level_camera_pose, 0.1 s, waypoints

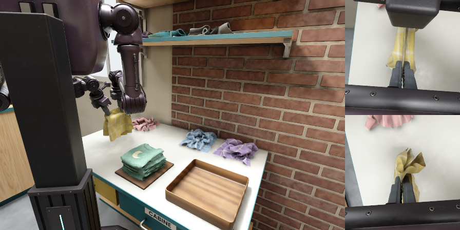R -318 318 1055, 0 98 18, 82 10 -56, 3. L -374 322 973, 17 89 43, 83 11 -55, 3. Base. Camera 530, 0 32 95, 100 -1 0
R420580514500598518582510444003 L406580493517589543583511445003 B500500500

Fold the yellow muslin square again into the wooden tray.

R420580514501598518582510444003 L406581493517589542583510445004
